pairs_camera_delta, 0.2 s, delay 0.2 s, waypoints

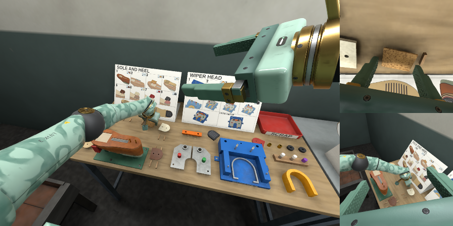R 67 -81 246, -68 -14 72, 56 -73 39, 110. L -116 51 822, -4 41 91, -94 -34 11, 66. Base. Head 11 44. Camera 1428, 0 -72 -69

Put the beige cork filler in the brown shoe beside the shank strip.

R: position x=-1 y=+0 z=+0 | L: position x=+0 y=+1 z=+3 rotation rx=+0.2 ry=+0.0 rz=+0.0 | base forward=+0 left=+0 turn_left=+0.0
